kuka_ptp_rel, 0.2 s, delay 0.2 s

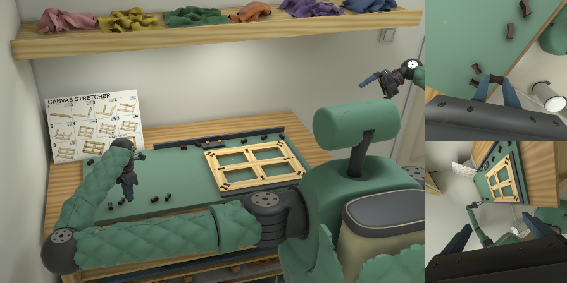R joints 84 83 -68 109 -34 75 -147, 631 -418 361, 3 86 -50, -10 -50 -86, 110. L joints 81 93 -83 118 89 -88 -44, 553 605 105, 0 0 -100, -93 -36 0, 29. Torso joints 581. Base. Camera -743 615 1168, 81 -22 -55, -25 -97 0

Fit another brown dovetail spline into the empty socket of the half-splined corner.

L: PTP_REL {A1 -0.77, A2 -3.24, A3 0.99, A4 2.90, A5 -0.24, A6 -0.57, A7 9.61}
L: GRIP(17.7)
